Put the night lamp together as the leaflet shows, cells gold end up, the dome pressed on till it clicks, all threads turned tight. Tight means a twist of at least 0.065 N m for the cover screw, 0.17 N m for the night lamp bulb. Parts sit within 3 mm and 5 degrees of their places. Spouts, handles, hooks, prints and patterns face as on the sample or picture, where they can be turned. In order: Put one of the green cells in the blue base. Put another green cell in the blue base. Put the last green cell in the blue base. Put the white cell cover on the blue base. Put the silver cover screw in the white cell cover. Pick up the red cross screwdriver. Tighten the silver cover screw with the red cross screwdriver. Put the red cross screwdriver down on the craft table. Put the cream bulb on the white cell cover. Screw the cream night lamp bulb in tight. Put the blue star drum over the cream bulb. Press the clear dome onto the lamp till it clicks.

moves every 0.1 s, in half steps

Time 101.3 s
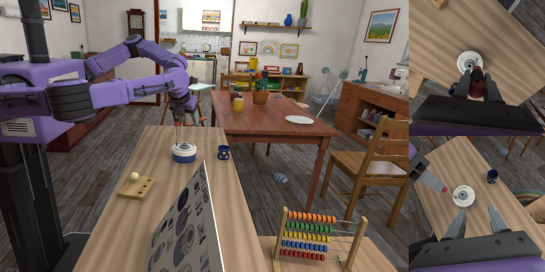C522 R489581487520582553594500465050e427539391 L472587520501600500464500593031e415518580

L501520503499620502500
L500520500499582502500
L500520500499540502500
hold
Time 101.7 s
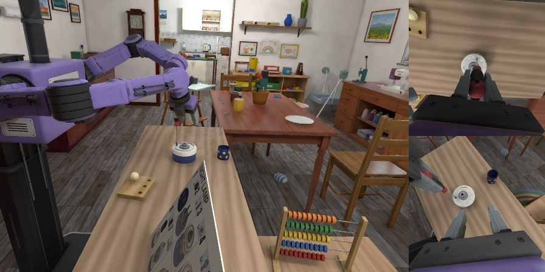C522 R489581487520582553594500465050e427539391 L472587520501600500509500600031e415517580

L501520503499504502500
hold
hold
L501506503
L502494501499492502500
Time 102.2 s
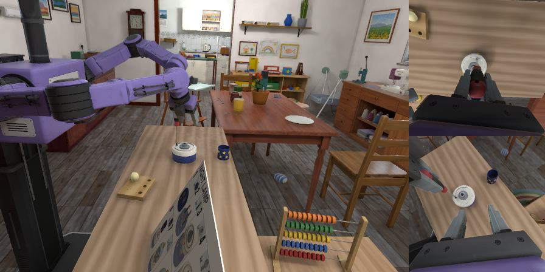C522 R489581487520582553594500465050e427539391 L472587520501600500510500600031e415517580

L500492500499456502500
L500492500500414500500
L498494499500384500500
L498496499500376500500
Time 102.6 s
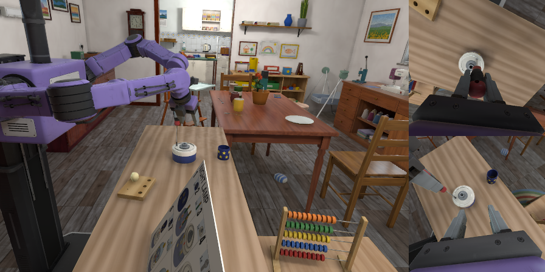C522 R489581487520582553594500465050e427539391 L473586520500600500466500594031e415517580

L500500500500374500500
L502502501500374500500
L500500500500374500500
L500498500500374500500
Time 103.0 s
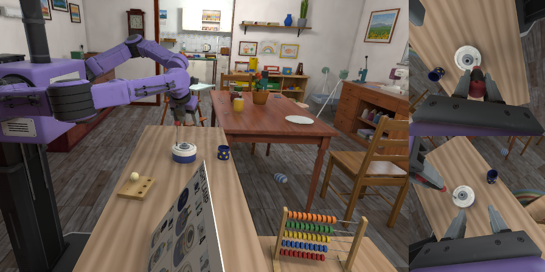C522 R490581487520582553594500465050e427539391 L473586520500600500409500541031e415517580

L498498499500374500500
L500500500500374500500
L500500500500374500500
L500500500500374500500
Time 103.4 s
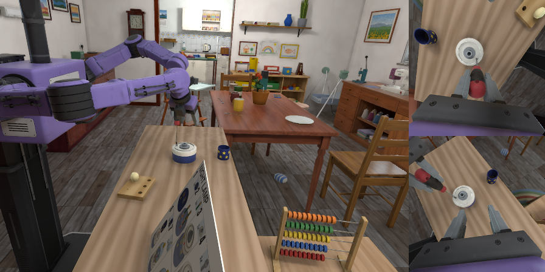C522 R489581487520582553594500465050e427539391 L473586520500600500407500463031e415518580

L500500500500374500500
L500500500500374500500
L500498500502374501500
L500498500502374501500
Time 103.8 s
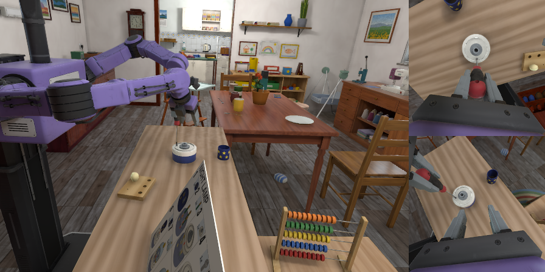C522 R489581487520582553594500465050e427539391 L473586520500600499453499412031e415518580

L500500500500374500500
L500500500501374498500
L499500502500374500500
L499498502500374500500
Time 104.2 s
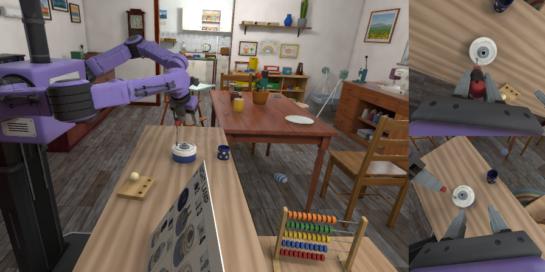C522 R489581487520582553594500465050e427539391 L473586520500600500540500408031e415518580

L497500501500374500500
L498500499500374500500
L498500499500374500500
L498498499500382500500
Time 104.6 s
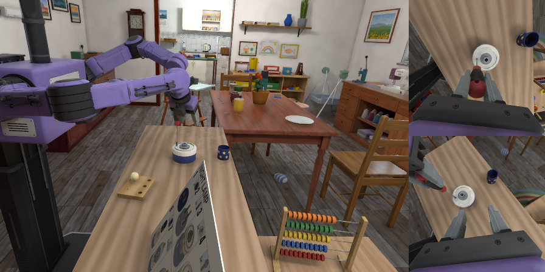C522 R489581487520582553594500465050e427539391 L473586521500600500594500465031e415518581

L500498500500420500500
L500498500500462500500
hold
L498500499500498500500
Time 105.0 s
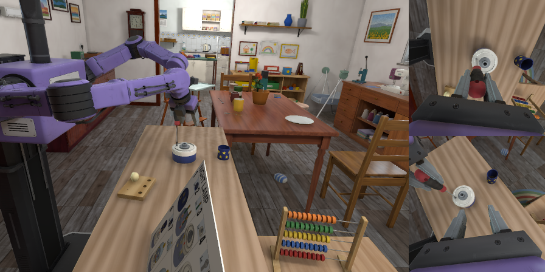C522 R489581487520582553594500465050e427539391 L473586521500600500600500500031e415519581

hold
hold
L500514500500502500500
L500526500500512500500
L500524500500548500500
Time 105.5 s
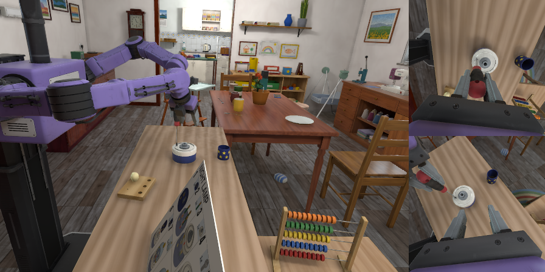C522 R489581487520582553594500465050e427539391 L473587521500600500600500498031e416519581

L500522500500588500500
L502522501499616502500
L504522501501624504500
L502522501499626504500
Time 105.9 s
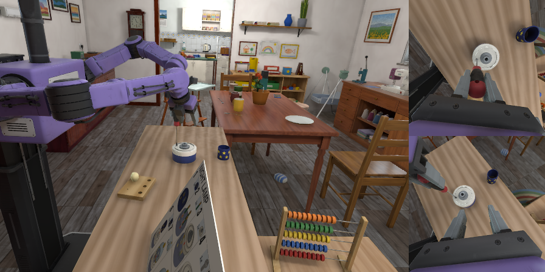C522 R489581487520582553594500465050e427539391 L473587520501600500580500440031e416519580

L501522503499628502500
L499522502499628502500
L501522503499628502500
L502522501499626502500
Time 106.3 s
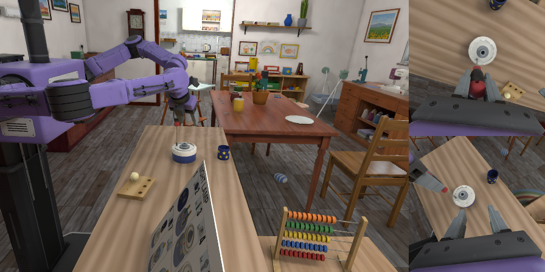C522 R489581487520582553594500465050e427539391 L473587520501600500522500402031e416518580

L502522501499626502500
L502522501499626502500
L501522503499628502500
L501522503499628502500
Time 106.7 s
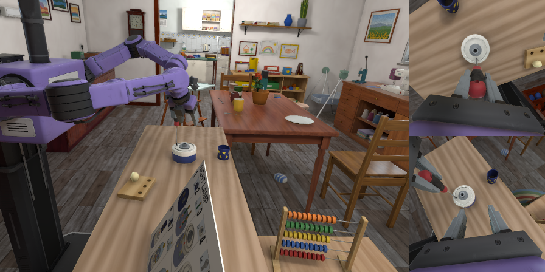C522 R489581487520582553594500465050e427539391 L473587520501600500438501422031e416518580

L501524503499628502500
L501524503499628502500
L502524501499628502500
L502524501499626502500
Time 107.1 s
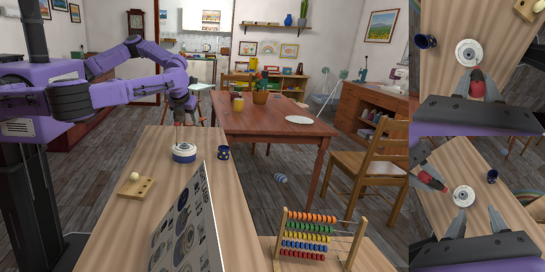C522 R489581487520582553594500465050e427539391 L473587520501600500400501491031e416518580

L501524503499622502500
L501524503499598502500
L501524503499570502500
L501524503499550502500
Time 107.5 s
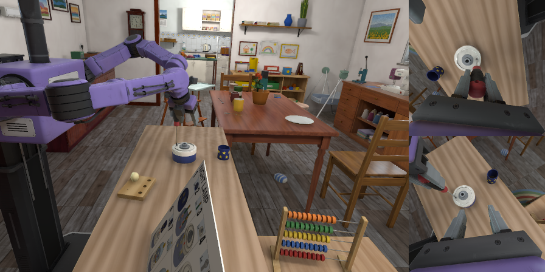C522 R489581487520582553594500465050e427539391 L472587520501600500414500551031e416518580

L501524503499544502500
L502524501499542502500
L502524501499542502500
L501524503499544502500
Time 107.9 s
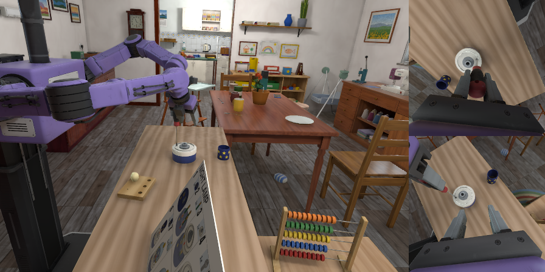C522 R489581487520582553594500465050e427539391 L472587520501600500431500572031e416517580

L501524503499544502500
L501524503499542502500
L501524503499542502500
L501524503499542502500
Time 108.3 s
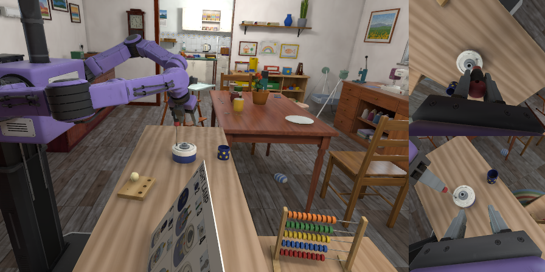C522 R489581487520582553594500465050e427539391 L472587520501600500452500588031e415517580

L501524503499548502500
L501524503499572502500
L501524503499594502500
L501524503499576502500
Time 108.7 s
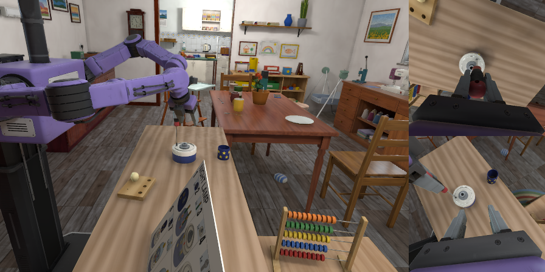C522 R489581487520582553594500465050e427539391 L472587520501600500484500599031e415517580

L502524501499540502500
hold
hold
hold
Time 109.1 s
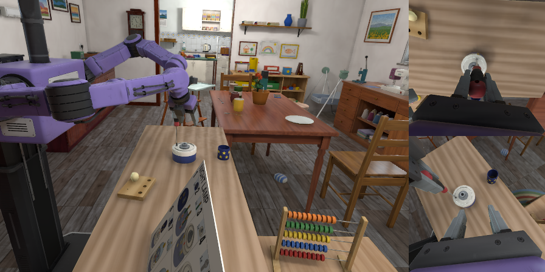C522 R489581487520582553594500465050e427539391 L472587520501600501509499600031e415517580

L501508503
L501496503499494502500
L501494503499456502500
L502492501499414502500
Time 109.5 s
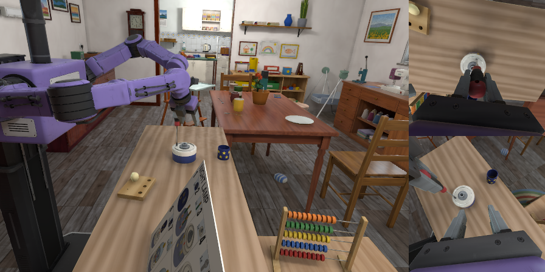C522 R490581487520582553594500465050e427539391 L473587521500600500494500600031e415517580

L498494499500384500500
L499498497500376500500
L500500500500374500500
L502500501500374500500
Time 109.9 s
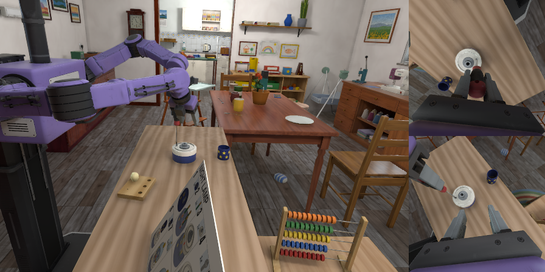C522 R489581487520582553594500465050e427539391 L473586520499600500425500566031e415517580

L500500500501374498500
L500500500501374498500
L498500499500374500500
L500500500500374500500
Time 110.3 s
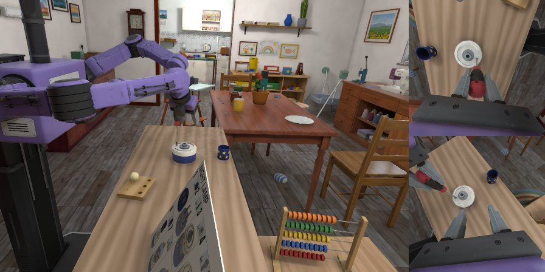C522 R489581487520582553594500465050e427539391 L473586520500600500400500493031e415517580

L500500500500374500500
L500500500500374500500
L500498500500374500500
L500498500500374500500
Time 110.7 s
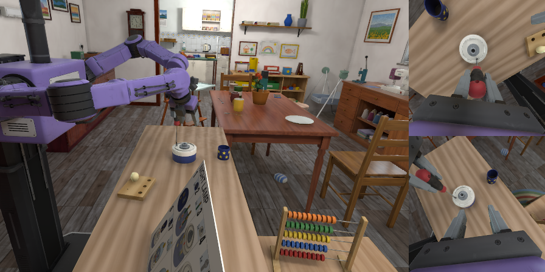C522 R489581487520582553594500465050e427539391 L473586520500600500436500423031e415518580

L500498500501374498500e499494497
L500500500501374498500
L500500500500374500500
L497500501500374500500
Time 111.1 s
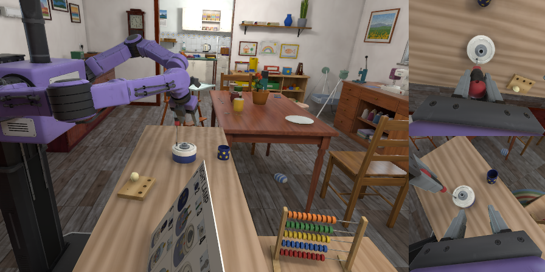C522 R489581487520582553594500465050e427539391 L473586520500600500501500400031e415517580

L499500502500374500500
L499500502500374500500
L500498500500374500500
L498498499500374500500
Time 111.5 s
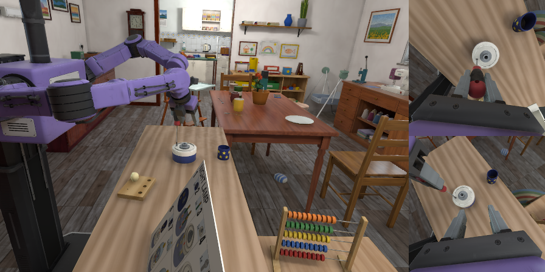C522 R489581487520582553594500465050e427539391 L473586521500600500579500439031e415517580

L498500499500374500500
L498500499500382500500
L498500499500420500500
L500498500500460500500
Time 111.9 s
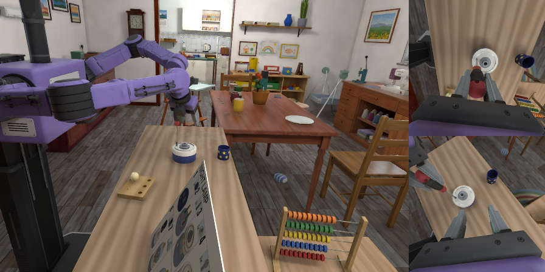C522 R489581487520582553594500465050e427539391 L473586521500600500600500495031e415517580

hold
hold
hold
L498514499500502500500
L498528499500512500500
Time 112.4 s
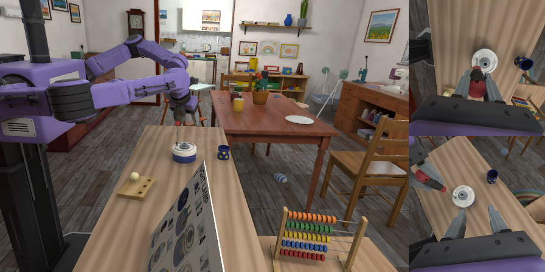C522 R489581487520582553594500465050e427539391 L473587521500600500600500500031e415518580

L500526500500548500500
L500524500499590502500
L501524503499616502500
L503524503499626504500
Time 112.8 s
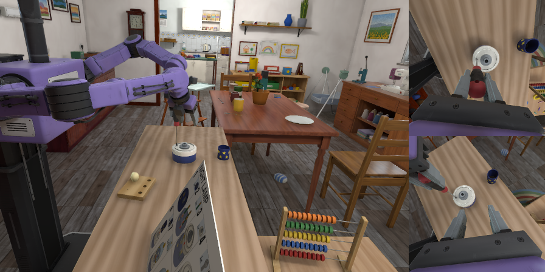C522 R489581487520582553594500465050e427539391 L472587520501600501590499457031e416518580

L501524503499626504500
L502524501499628502500
L500524500499628502500
L502524501499628502500
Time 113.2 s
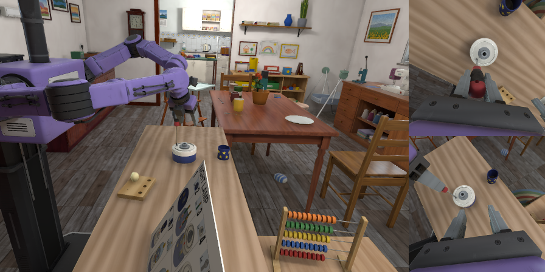C522 R489581487520582553594500465050e427539391 L473587520501600500532500405031e416518580

L502524501499626502500
L501524503499626502500
L501524503499628502500
L501524503499628502500
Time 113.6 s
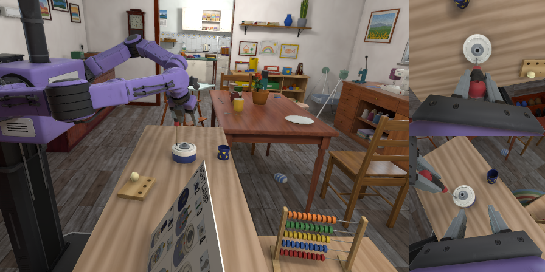C522 R489581487520582553594500465050e427539391 L473587520501600500455501411031e415518580

L502524501501628503500
L502524501501628503500
L501524503499628502500
L501524503499626502500
